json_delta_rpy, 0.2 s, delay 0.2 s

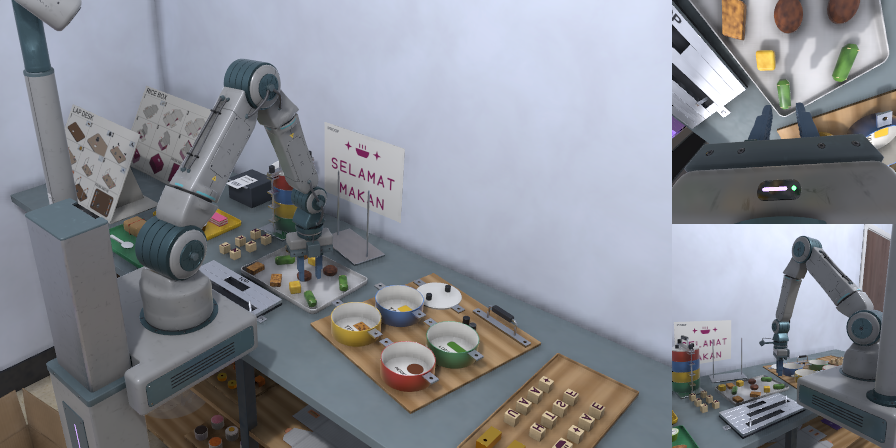R 476 23 92, 0 0 -100, 87 -49 0, 34. Base. Camera -634 -1107 1091, 64 60 -47, 69 -73 1

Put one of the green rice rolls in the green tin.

{"arm": {"position": {"x": -0.3, "y": 0.0, "z": -2.3}, "rotation": {"roll": -0.2, "pitch": 0.2, "yaw": 0.0}}}
